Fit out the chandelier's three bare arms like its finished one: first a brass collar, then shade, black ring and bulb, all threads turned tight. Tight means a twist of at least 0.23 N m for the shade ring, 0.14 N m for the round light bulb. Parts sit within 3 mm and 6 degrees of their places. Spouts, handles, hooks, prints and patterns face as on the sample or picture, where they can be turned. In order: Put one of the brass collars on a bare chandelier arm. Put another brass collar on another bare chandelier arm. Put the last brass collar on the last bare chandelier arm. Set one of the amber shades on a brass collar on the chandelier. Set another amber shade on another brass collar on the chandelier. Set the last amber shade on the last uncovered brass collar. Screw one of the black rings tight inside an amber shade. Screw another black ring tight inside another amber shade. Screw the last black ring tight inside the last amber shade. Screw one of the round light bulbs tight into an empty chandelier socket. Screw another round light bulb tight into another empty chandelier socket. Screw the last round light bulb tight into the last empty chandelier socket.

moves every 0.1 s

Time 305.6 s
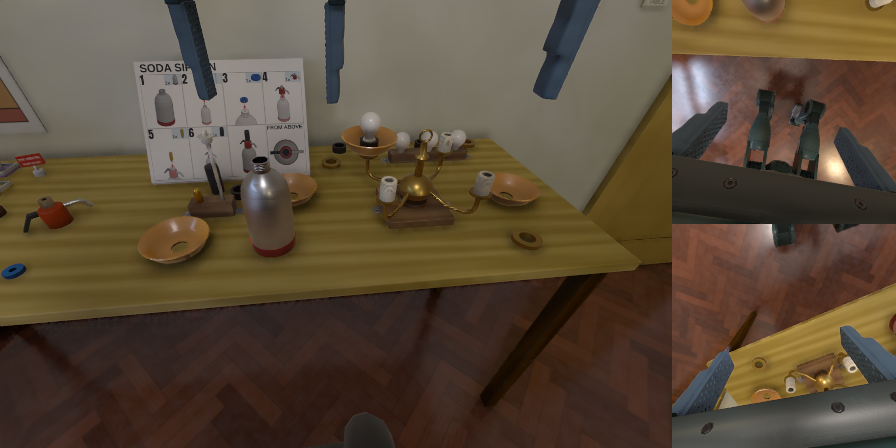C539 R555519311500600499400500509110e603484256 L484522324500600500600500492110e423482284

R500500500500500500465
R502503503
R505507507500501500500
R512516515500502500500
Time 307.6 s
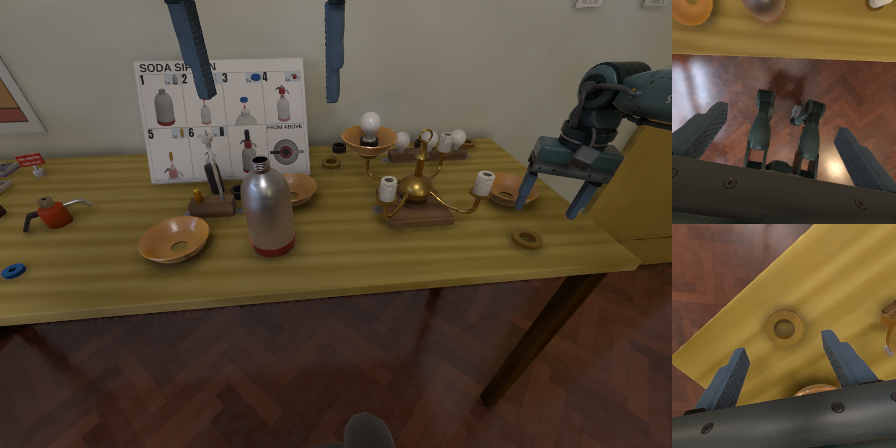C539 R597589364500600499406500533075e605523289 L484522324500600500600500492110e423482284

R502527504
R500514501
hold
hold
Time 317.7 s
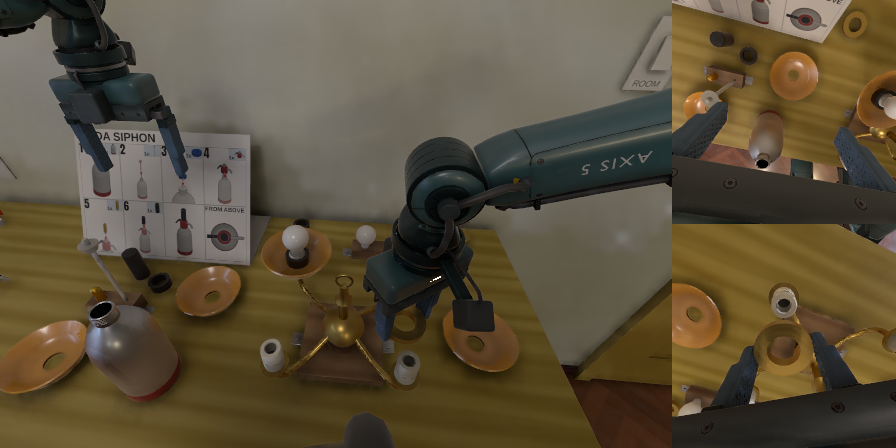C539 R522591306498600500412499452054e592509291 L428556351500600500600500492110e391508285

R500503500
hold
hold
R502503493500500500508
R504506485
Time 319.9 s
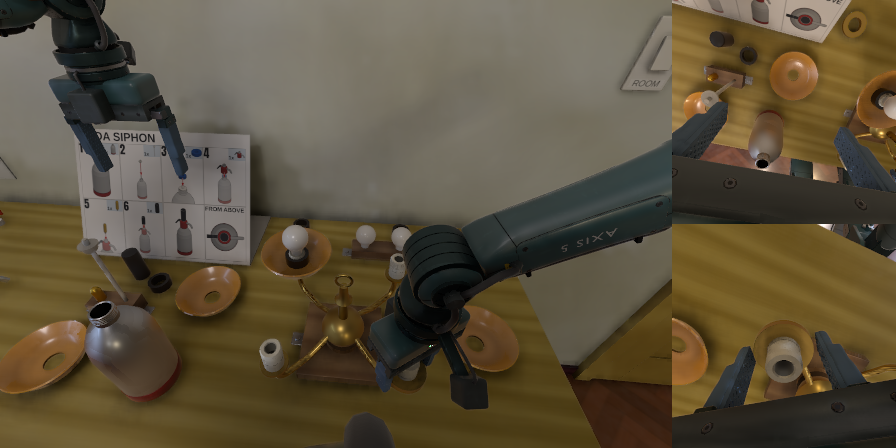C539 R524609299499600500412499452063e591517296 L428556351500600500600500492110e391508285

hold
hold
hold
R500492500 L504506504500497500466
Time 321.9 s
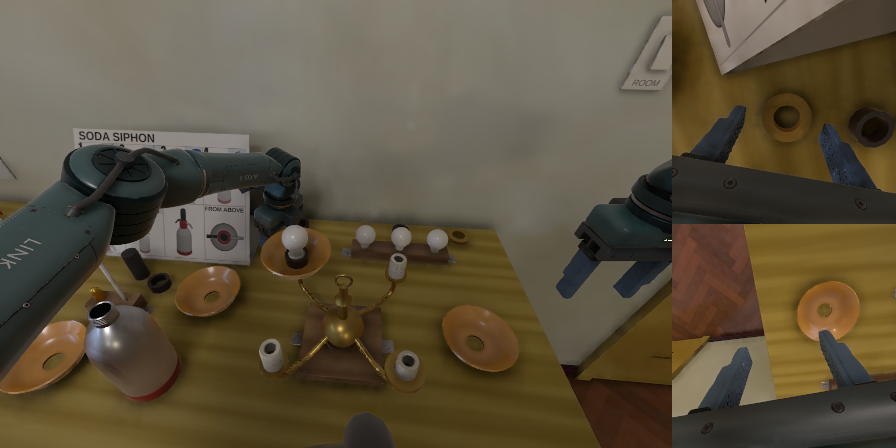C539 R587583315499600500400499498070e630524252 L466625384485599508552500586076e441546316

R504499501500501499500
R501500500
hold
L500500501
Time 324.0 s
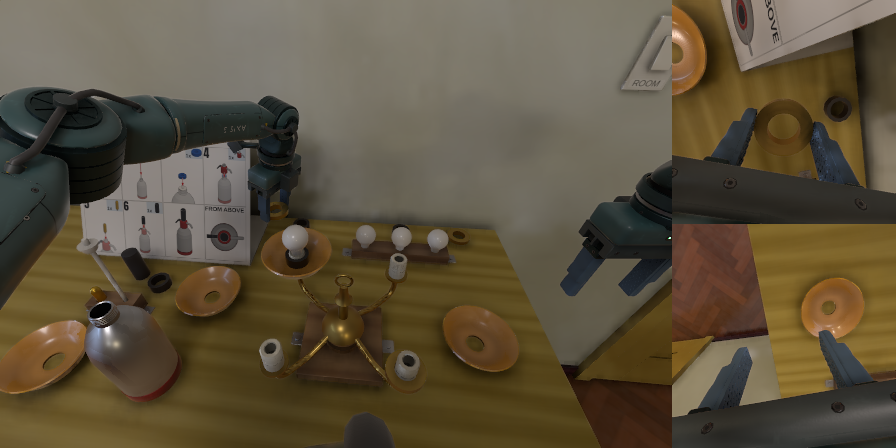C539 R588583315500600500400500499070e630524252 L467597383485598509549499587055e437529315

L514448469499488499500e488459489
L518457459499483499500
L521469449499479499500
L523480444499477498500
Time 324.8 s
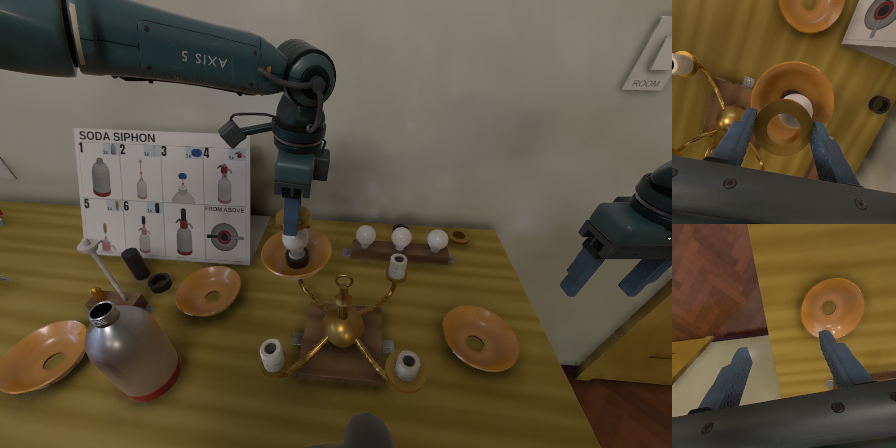C539 R588583315500600500400500499070e630524253 L484575342485599499493500600055e429503305

L527498439499475500500
L526500439499475500500e514481490
L526505439498475500500e519482490
L526511441498476501500
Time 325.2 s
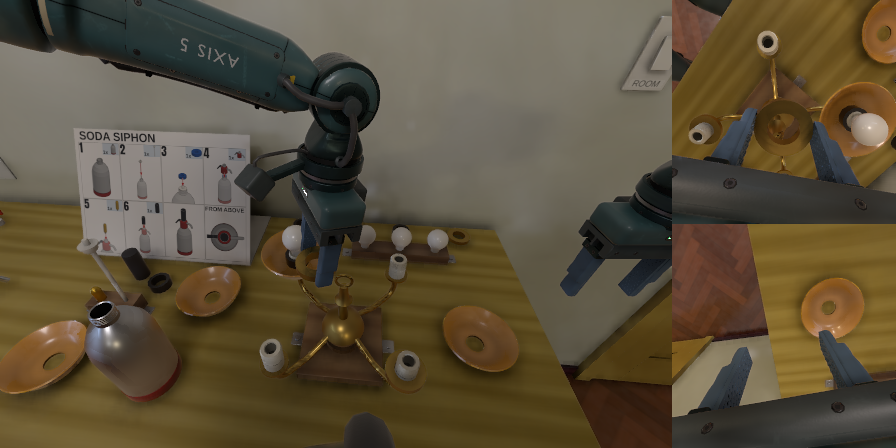C539 R588583315500600500400500499070e630524253 L494576316486599493458500591055e435495301

L522523449499480501500
L518532459499484501500
L511531475499490500500
L505523489499496500500
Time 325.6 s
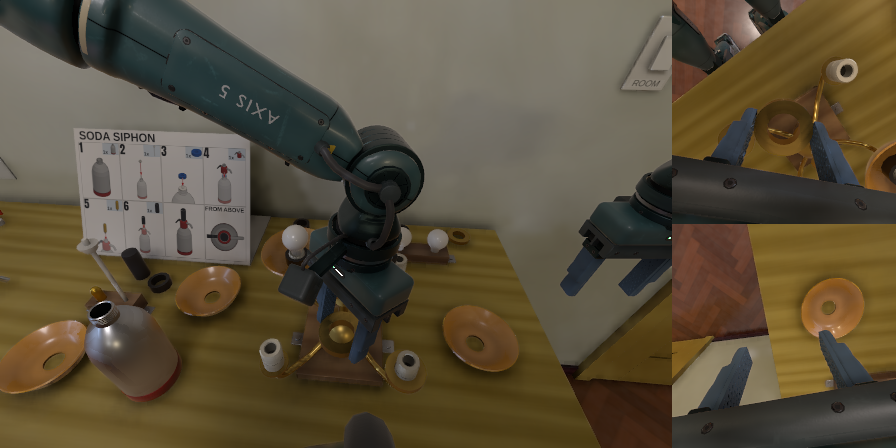C539 R588583315500600500400500499070e630524253 L501585299486598489439500579055e445494301

L501512498
L500504500
hold
hold
L500500500 B500500504
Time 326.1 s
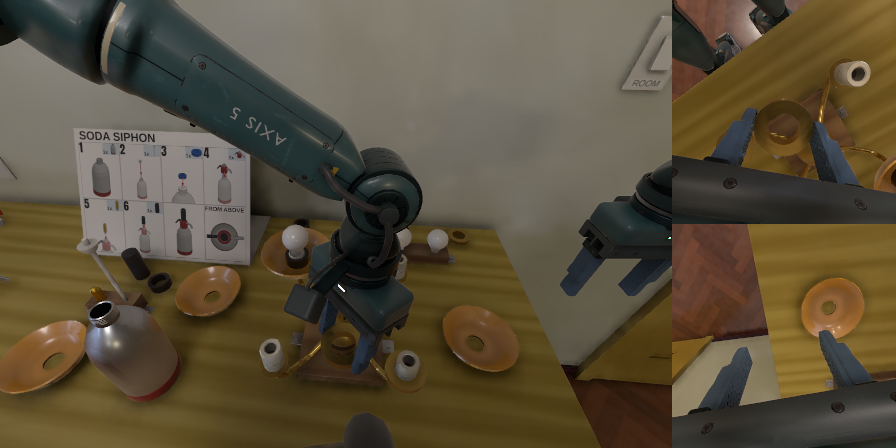C539 R588583315500600500400500499070e630524253 L502590298486598488438501578055e446496302

B500500516
B501500534
B502500550
B503500561
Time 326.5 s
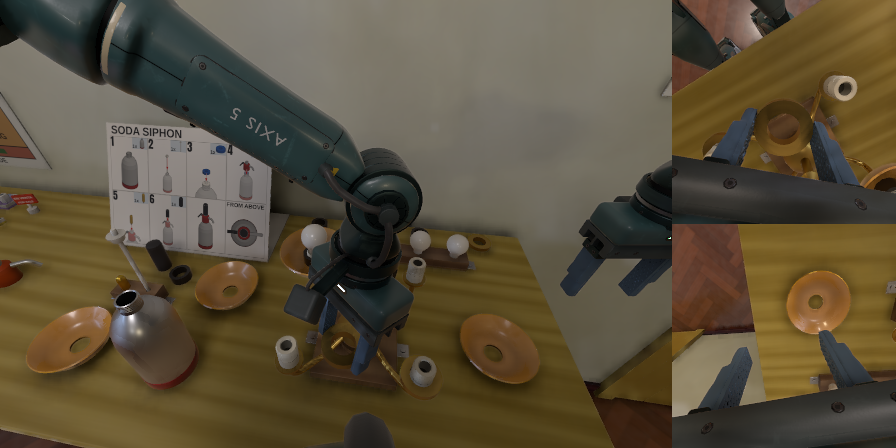C539 R588583315500600500400500499070e629524256 L502590298486598488438500578055e444496301

B503500566
B503500567
B503500561
B502499551
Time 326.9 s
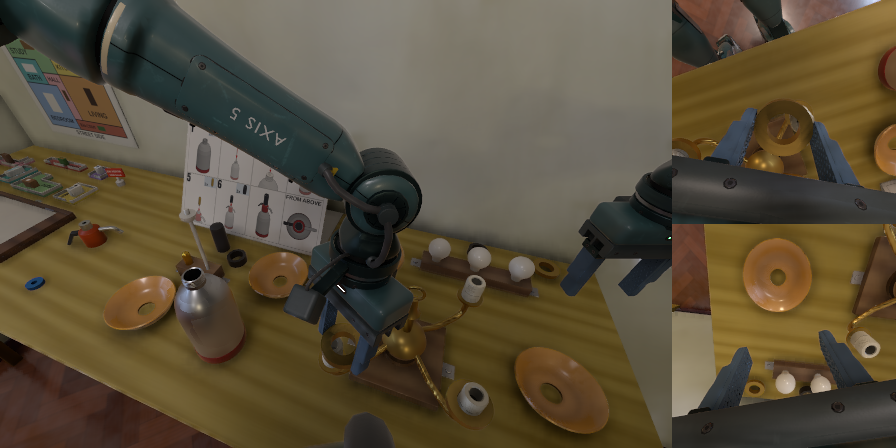C539 R588583315500600500400500499070e629524255 L502590298486598488438501578055e444496301

B501499536
B501500518
hold
hold
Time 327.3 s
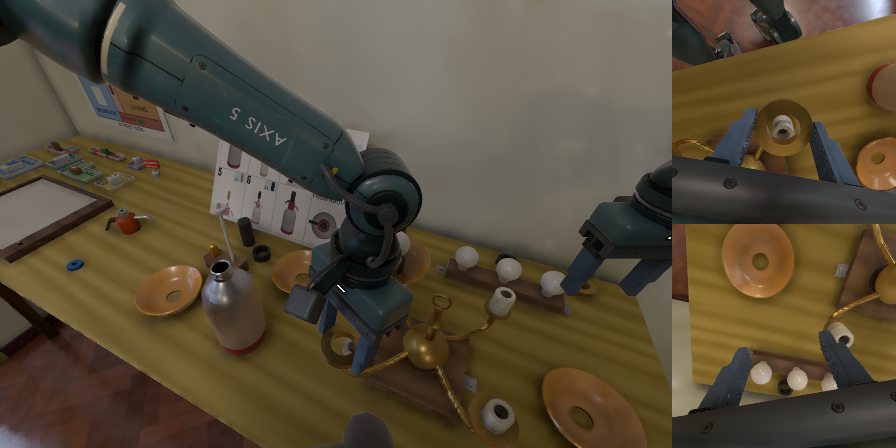C539 R588583315500600500400500499070e630524253 L502590298486598488438501578055e446496302

hold
hold
hold
L504503506500500500508
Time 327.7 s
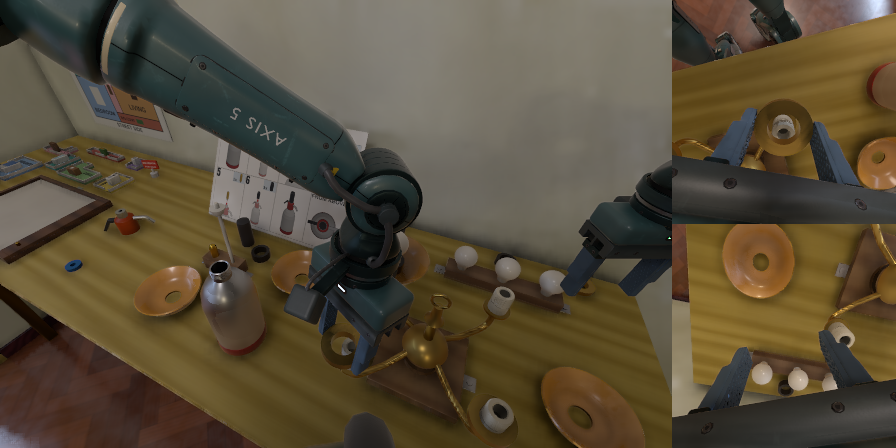C539 R588583315500600500400500499070e630524252 L502590298486598488438501578055e446496302

L508507511
L508512511
L506515509
L503514505
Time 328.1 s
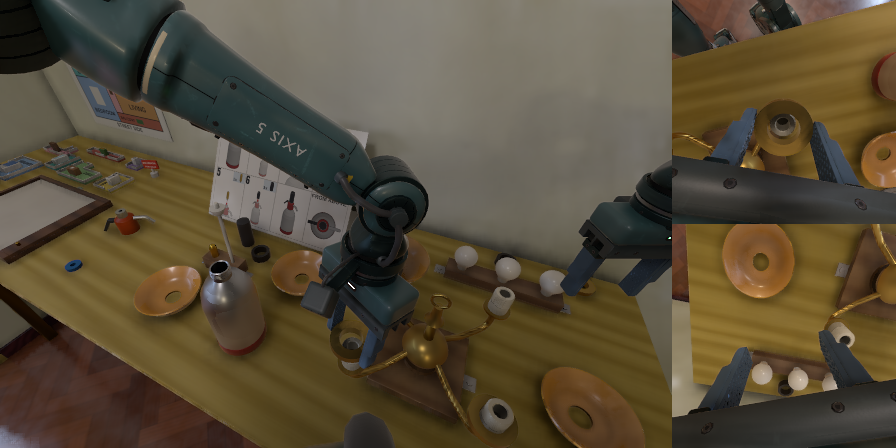C539 R588583315500600500400500499070e630524252 L504594302486598488438501578055e450500304

L501512502
L501512500
L500513500
L500515500
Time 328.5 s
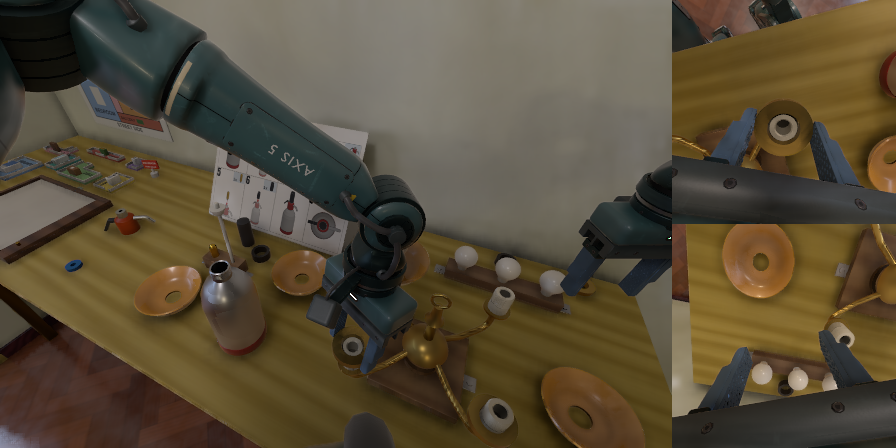C539 R588583315500600500400500499070e630524253 L505599303486598488438501578055e452503306

L500516500
L500516500
L500513499
L500507499
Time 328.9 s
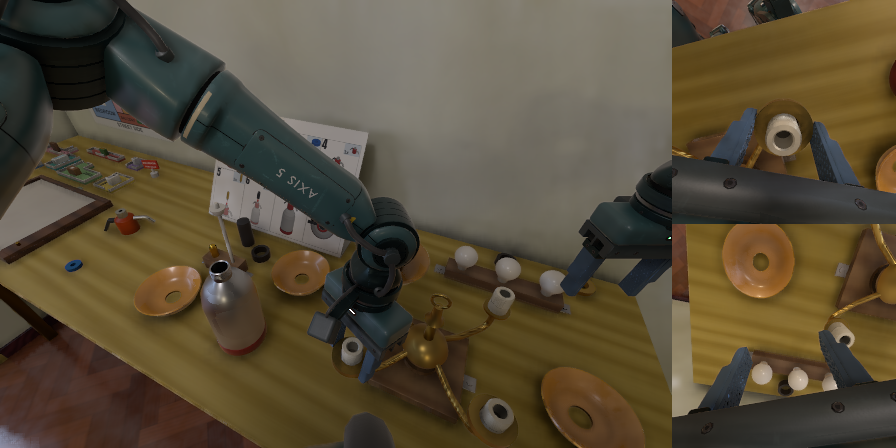C539 R588583315500600500400500499070e630524252 L505606303486598488438501578055e454506307

L500502500
hold
hold
L500501500500500500515
hold
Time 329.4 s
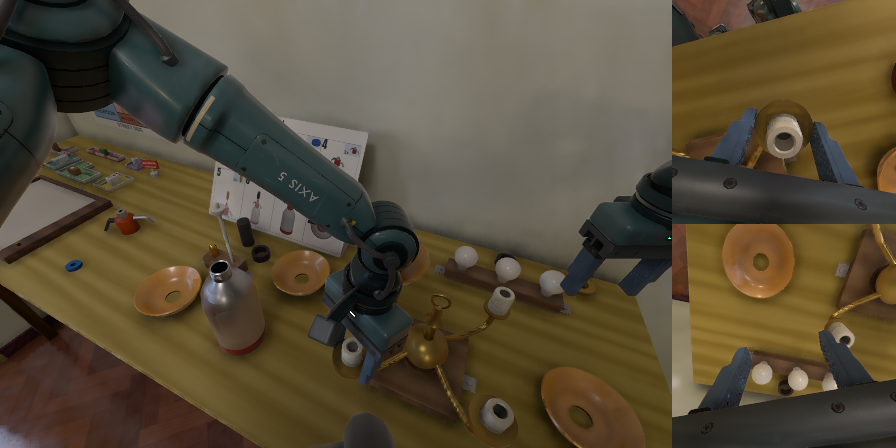C539 R588583315500600500400500499070e630524253 L505607303486598488438500578056e454506308

hold
hold
hold
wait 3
R505503505500502500506 L500491500
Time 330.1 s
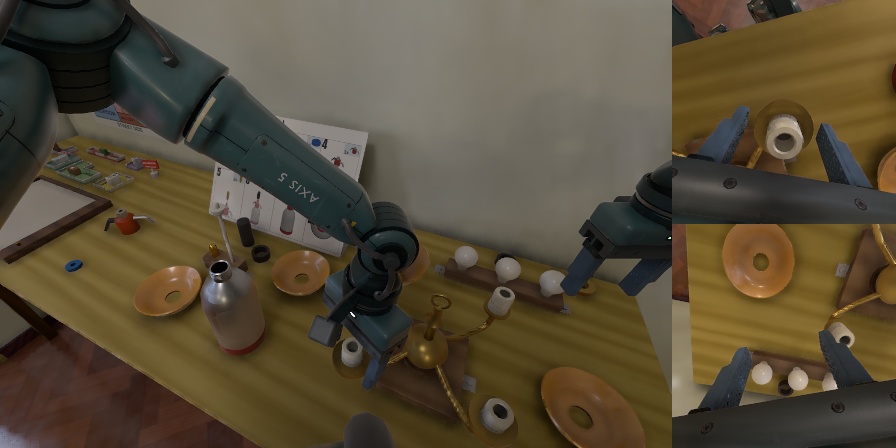C539 R588583315500600500400500499070e630524253 L505607303486598488438500578070e454506308

R512507511501505499500 L500482500
R522513520502509499500 L500472500
R531518529503512498500 L497466502
R538521535504515498500 L485461507501500499500e473478488
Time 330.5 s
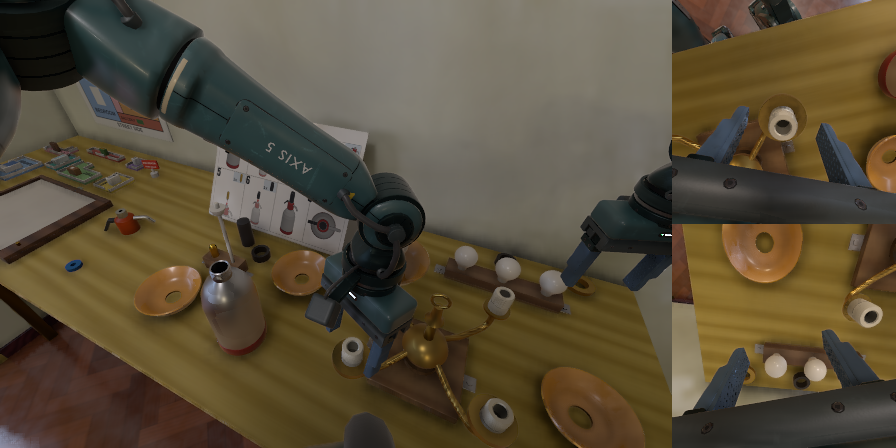C539 R594587321501600502400501509076e630525255 L505598303486598488438500578070e450501305

R541523539504516498500e496510516 L471460512501500498500e459477485
R542523539505516498500 L458464517502500497500
R541524539505516498500 L450471521503500497500
R541524540505517499500 L446477523503500497500
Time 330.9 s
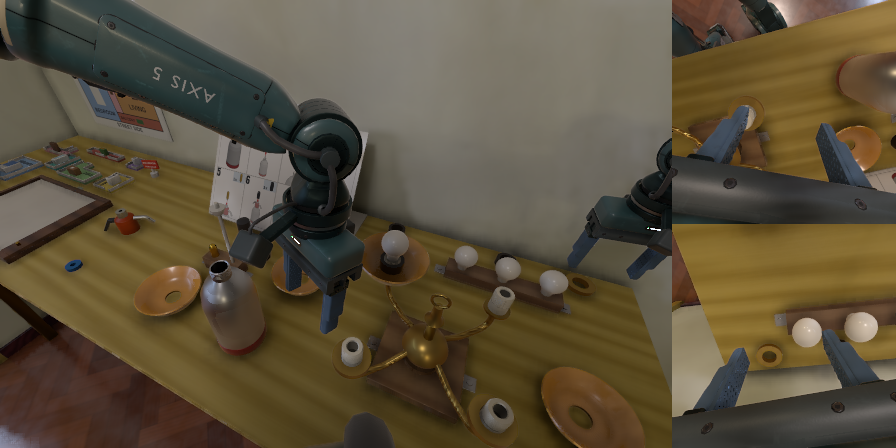C539 R614598339505600507406503534076e627529263 L489581310490599492438500578070e429493298

R541525539505517499500 L444480524503500497500
R538531536505515499500 L443483524503500497500e438514479
R533538532505513499500 L443486523503500497500e438526480
R524544524504509499500 L444490523503500497500e445532480
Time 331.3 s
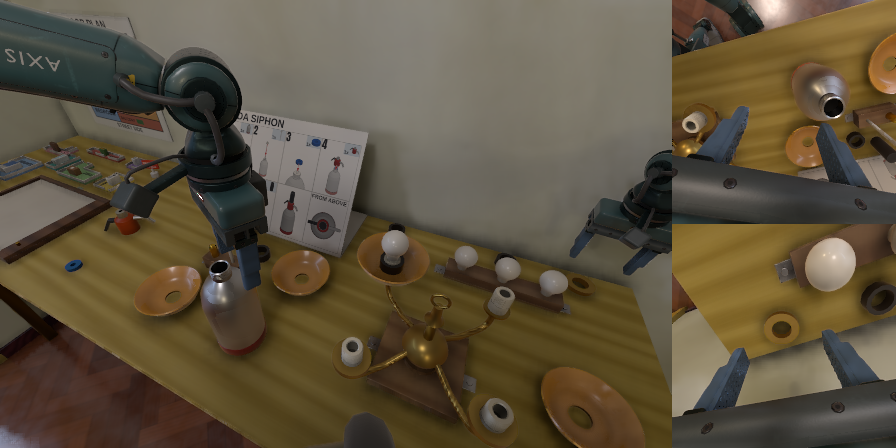C539 R629612354508599512416501554076e620536275 L465574319496600496438500579070e402499289

R516545516503506499500 L449495522503500497500
R508536508 L463501516e470523486
R503524503 L479506509502499500500e483519495
R500512501 L491506504501499500500
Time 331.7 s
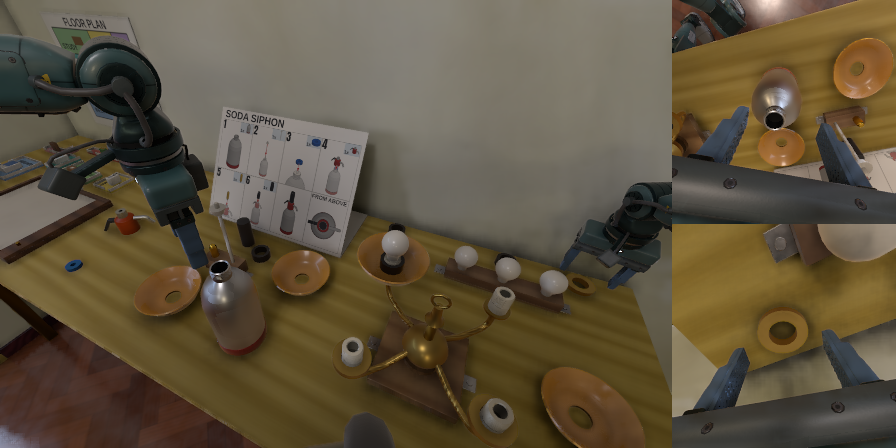C539 R634627358510599513419500559076e616545282 L449573326500600500438500578070e388510283

hold
L500500501
hold
hold
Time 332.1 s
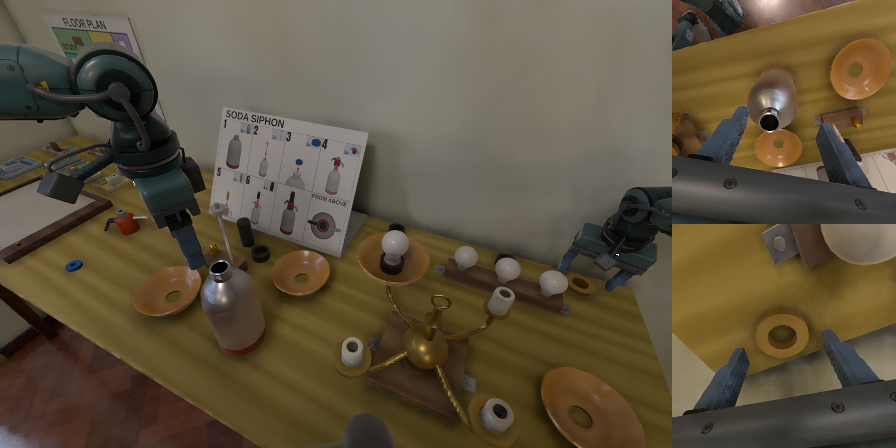C539 R634628358510599514419500558076e615546282 L448574326500600500438500578070e387511283

hold
R500505500
R500511500
R500514500501501500500
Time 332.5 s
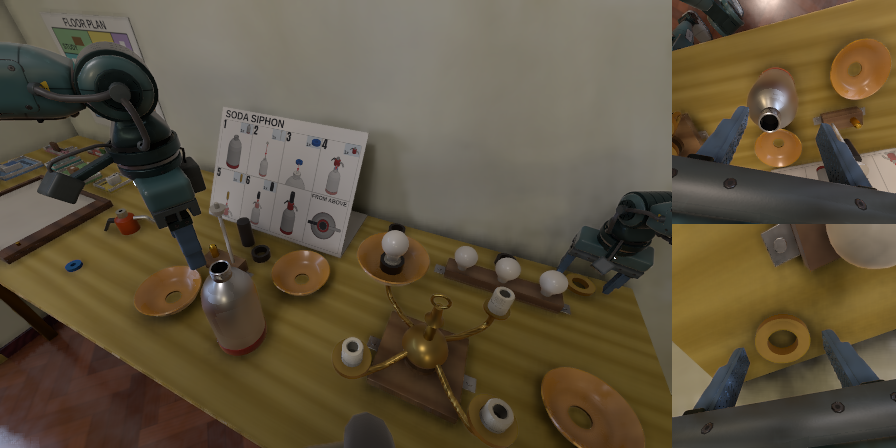C539 R634631358510599514419500558076e615547282 L448574326500600500438500578070e388511283

R501512500501501500478
R500508499
hold
R500500500
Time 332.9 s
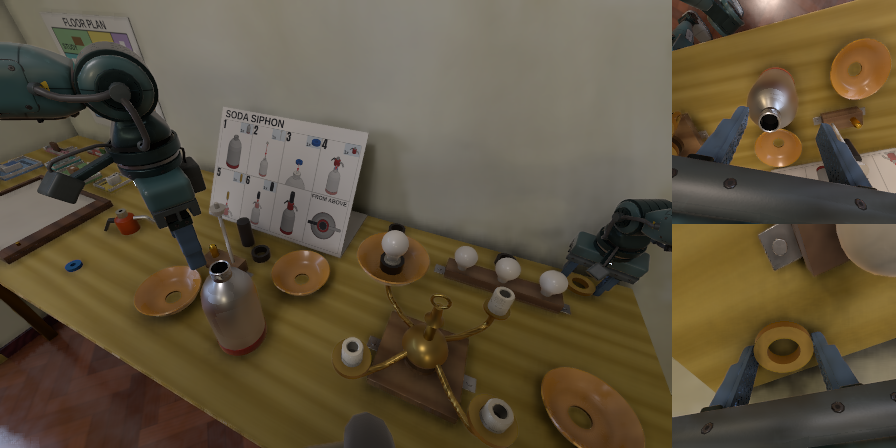C539 R634634358510598514419499559055e614549282 L448574326500600500438500578070e388511283

hold
hold
hold
R499492500500500500494
R499482500
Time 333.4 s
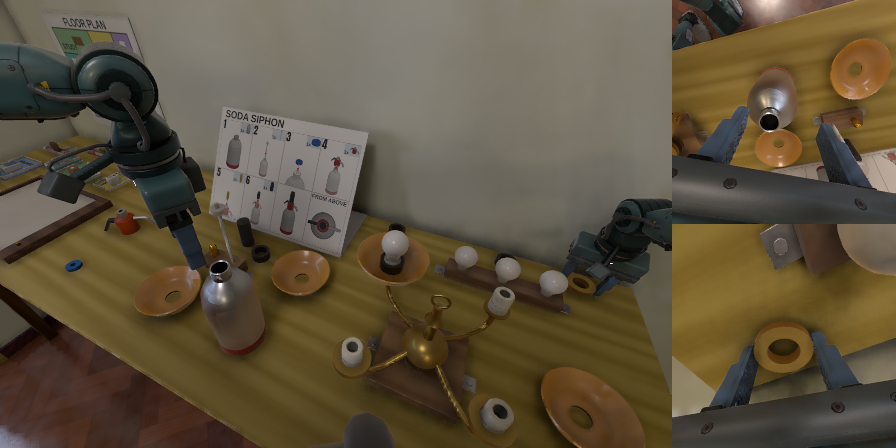C539 R634633358510598514419500559055e615548282 L448574326500600500438500578070e388511283

R497467498500502500500
R492455494500505500500
R482449490499509501500e512465482
R473450485499513501500
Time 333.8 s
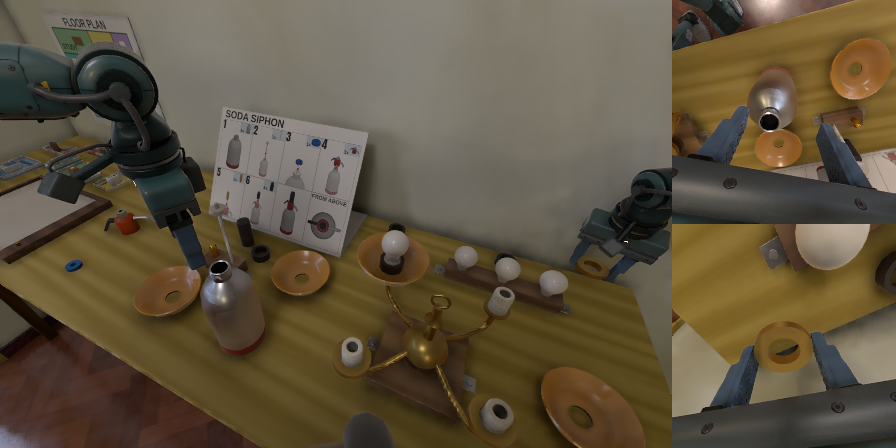C539 R630616356511598514424499565054e619537277 L448574326500600500438500578070e387511283

R464455480499517501500
R459461477499521501500
R455468474499523501500
R452472473499524501500
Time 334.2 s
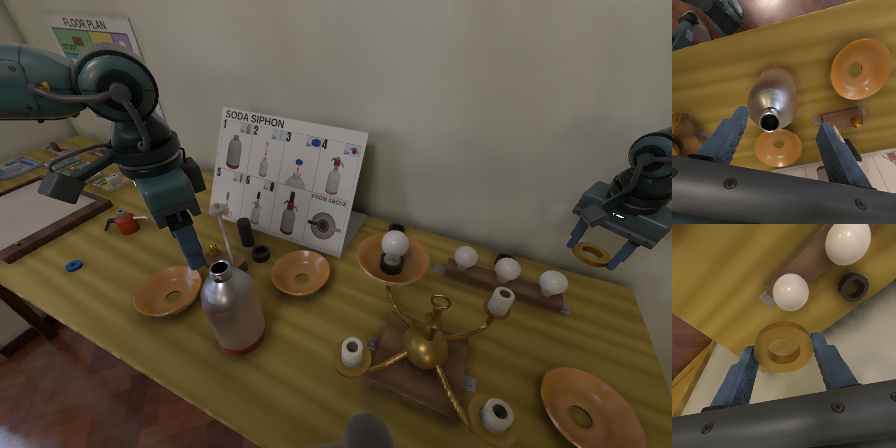C539 R616600348513599510441499581054e623527270 L448574326500600500438500578070e388511283

R450475473499525501500e498482495
R449477473499525500500e495482500
R448480472499526500500e493483503
R448484471500526500500e491485506
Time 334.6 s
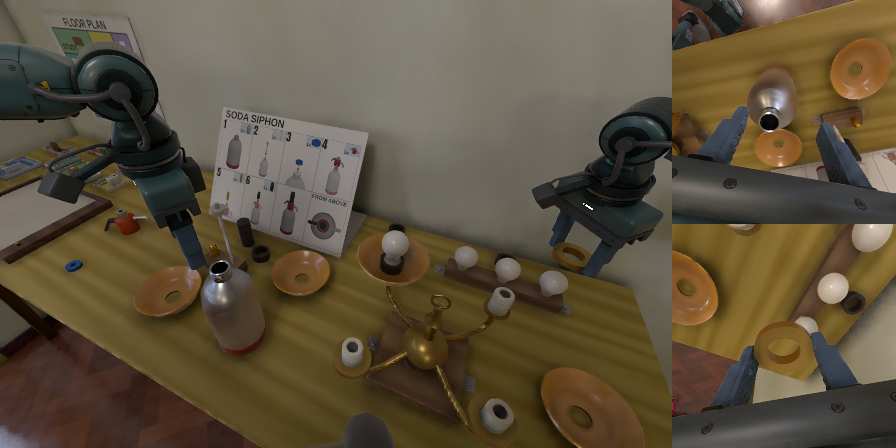C539 R593589335516599504478499598054e622520269 L448574326500600500438500578070e388511283

R450493473500525499500e488486510
R455502476500522499500e487491514
R470510485500515500500e490496512
R485514493500507501500
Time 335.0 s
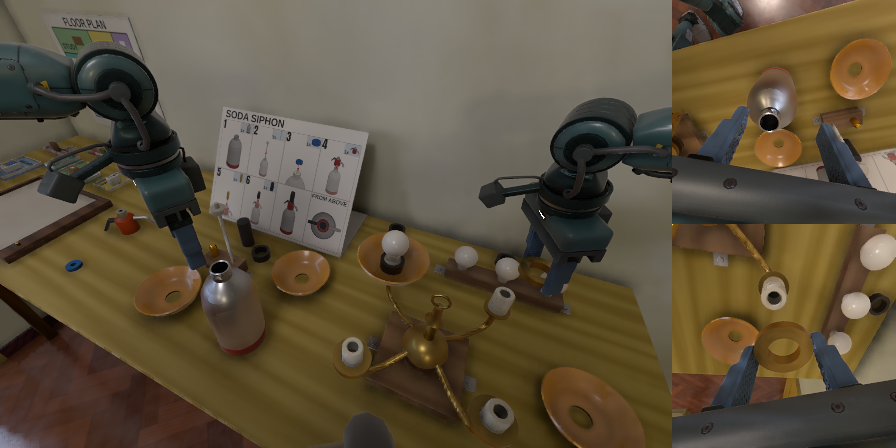C539 R575588325518598500509498600054e617515273 L448574326500600500438500578070e388511283

R496510498
R499504499
R500500500500500500500
hold
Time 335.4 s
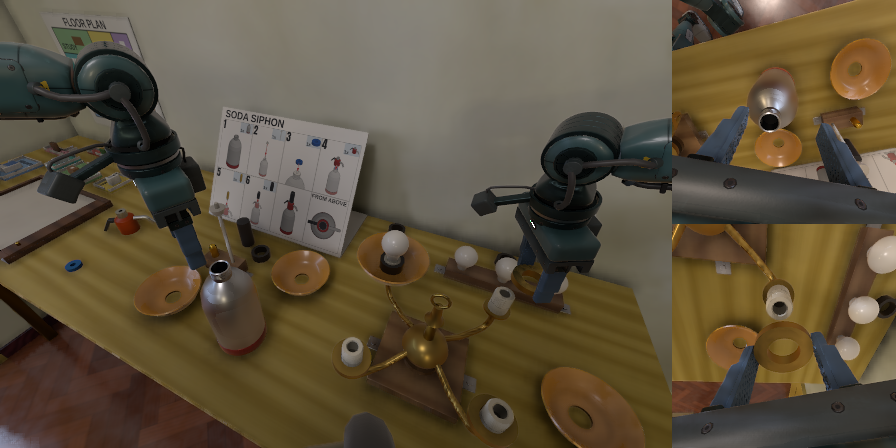C539 R574591325518598499510499599054e617516274 L448574326500600500438500578070e388511283

R499500501500500500508
R493504502
R487508503
R486512504
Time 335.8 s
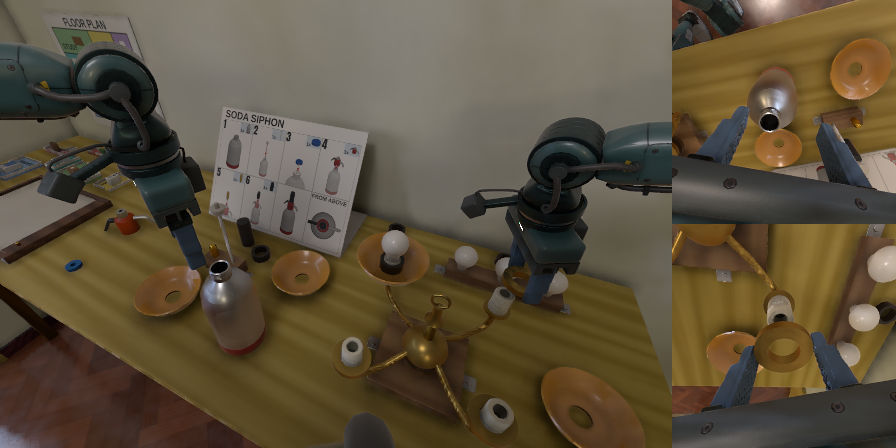C539 R571593325518598499510499599055e615516276 L448574326500600500438500578070e388511283

R488514503
R493514502
R498513501
R500512500
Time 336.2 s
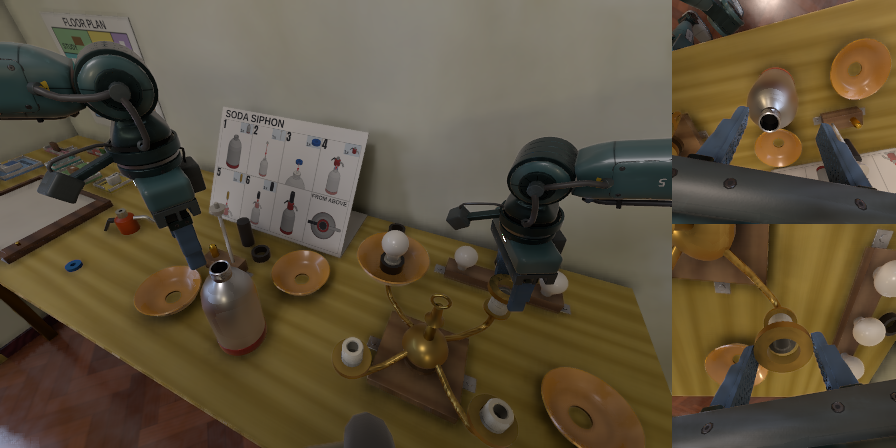C539 R568599326518598499510499599055e612518280 L448574326500600500438500578070e388511283

R500513500
R500515500
R500517500
R500516500
